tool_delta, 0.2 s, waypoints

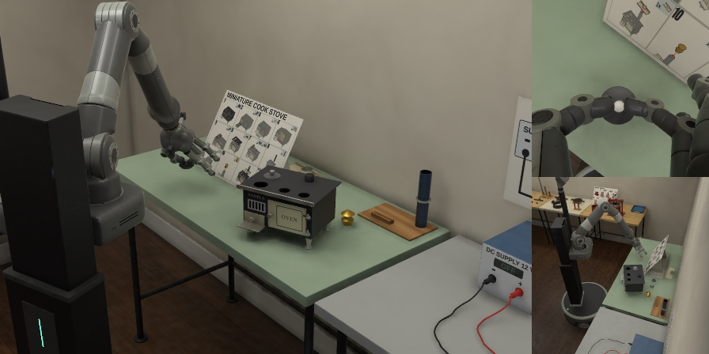R -268 967 2282, 18 86 48, 96 -5 -28, 10, tips 0 -20 157, 30 95 176, 0 14 160, -30 95 176. Base. Camera 1057, 0 41 91, 100 0 0

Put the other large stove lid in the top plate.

R479544458495499508490t500505497i500501500m500491495r500501500 B500500500
